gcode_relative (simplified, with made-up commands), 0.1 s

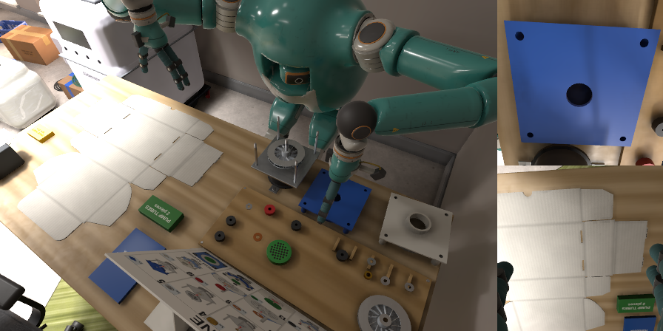R 438 -220 957, 0 0 -100, 0 100 0, 126, tips 0 -75 146, 12 74 147, -12 74 147. L 437 304 788, 0 0 -100, 100 0 0, 126, tips 0 88 137, 12 -86 139, -12 -86 139. Base. Camera 882 392 1406, -51 -40 -77, -55 83 -7

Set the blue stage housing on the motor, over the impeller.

T2 G91 G1 X-0.8 Y-0.2 Z-6.0
